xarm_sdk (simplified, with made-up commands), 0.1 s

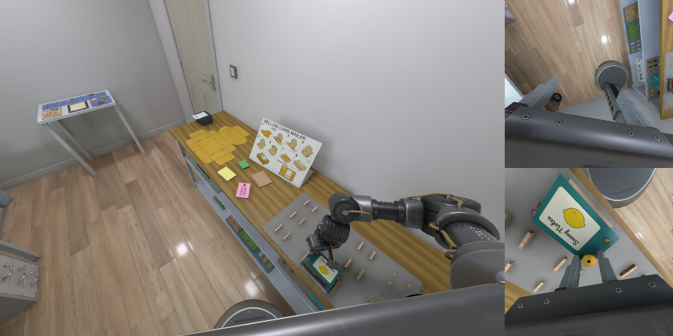R 333 -302 86, 0 0 -100, 0 100 0, 31. L 349 468 570, 0 0 -100, 0 -100 0, 110. Base. Head -7 46. Camera 130 -10 821, 69 -9 -72, -12 -99 0
right.set_servo_cartesian([332.9, -301.7, 85.7, -179.9, -0.1, -179.9])
right.set_gripper_position(240)
left.set_servo_cartesian([348.7, 467.9, 569.8, 180.0, 0.0, 0.0])
left.set_gripper_position(850)
base.move(0.0, 0.0, 0.0)
head.move(-7.1, 45.9)

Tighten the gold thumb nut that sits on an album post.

right.set_servo_cartesian([333.2, -301.8, 86.1, -179.9, -0.1, -151.6])
